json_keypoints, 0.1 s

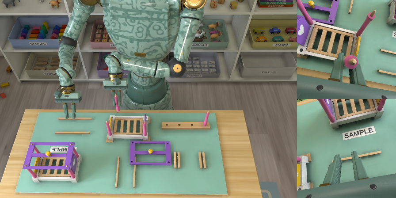R 510 -280 149, 57 9 -82, 14 -99 -1, 23. L 411 -73 160, 56 9 -83, 15 -99 0, 13. Base. Camera 1188 224 1273, -59 -11 -80, -15 99 -2
{"right": {"points": [441.4, -290.5, 247.7, 506.5, -258.8, 149.6, 512.6, -300.9, 149.3]}, "left": {"points": [344.7, -83.3, 258.8, 413.8, -89.2, 159.5, 408.9, -56.9, 159.5]}, "base": [0.0, 0.0, 0.000]}

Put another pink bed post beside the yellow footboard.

{"right": {"points": [441.3, -290.4, 247.9, 506.5, -258.6, 149.9, 512.6, -300.7, 149.6]}, "left": {"points": [357.4, -108.1, 242.2, 425.9, -109.3, 143.1, 423.0, -89.1, 143.0]}, "base": [0.2, -0.1, 0.000]}
